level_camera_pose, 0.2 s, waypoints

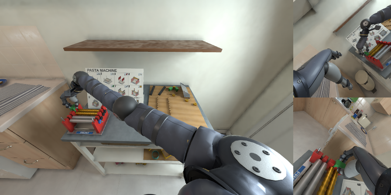R -447 422 436, -9 100 1, -100 -9 2, 17, tips 15 31 124, 24 62 125, 7 63 125, -11 43 56, -22 42 50. L -621 233 275, 11 93 36, -27 38 -89, 96, tips 15 12 123, 21 -106 124, 4 -106 125, -13 -107 122, -28 -104 102. Base. Head -33 39. Camera 546, 0 63 78, 100 0 0
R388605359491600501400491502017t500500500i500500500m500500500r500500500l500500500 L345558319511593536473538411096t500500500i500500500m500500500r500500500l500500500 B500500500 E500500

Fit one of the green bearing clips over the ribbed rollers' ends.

R388607359491600500400492504002t502519493i498491497m499492497r501499501l501499501 L345558319511593536473537411096 B500500501 E505501
